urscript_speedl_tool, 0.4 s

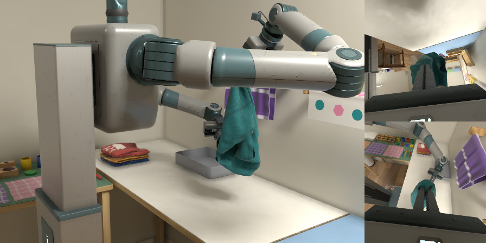R 213 132 1413, -36 76 54, 83 0 56, 8. L 180 423 1524, 18 40 -90, 98 0 19, 4. Base. Camera 631, 0 20 98, 100 -1 0

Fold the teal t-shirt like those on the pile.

speedl(in_tool([-0.035, -0.001, -0.006, -0.01, 0.02, 0.00]), a=5) # right
rq_move(243) # right
speedl(in_tool([-0.034, -0.036, -0.093, -0.07, 0.18, 0.09]), a=5) # left
rq_move(244) # left
set_base([0.000, 0.000, 0.000])
